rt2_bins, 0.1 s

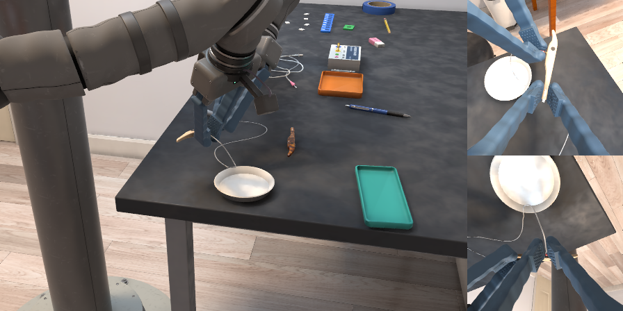R 462 -101 87, -36 20 -91, -27 -96 -10, 2. L 455 -32 77, -5 -69 -72, -95 25 -18, 6. Camera 870 -792 487, -40 78 -48, 89 46 0

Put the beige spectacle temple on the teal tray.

0 129 128 128 127 129 130 229 128 128 128 128 128 128 255
